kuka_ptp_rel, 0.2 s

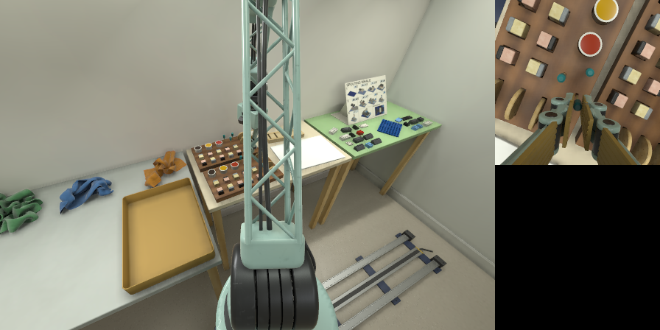R joints 64 36 114 5 29 44, 345 -625 105, 5 0 -100, 92 -38 4, 12. Torso joints 102. Base. Camera 15 134 738, 31 -68 -67, -91 -41 0

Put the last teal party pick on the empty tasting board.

PTP_REL {A1 0.03, A2 0.75, A3 0.15, A4 0.16, A5 -0.89, A6 -0.21}
GRIP(10.7)
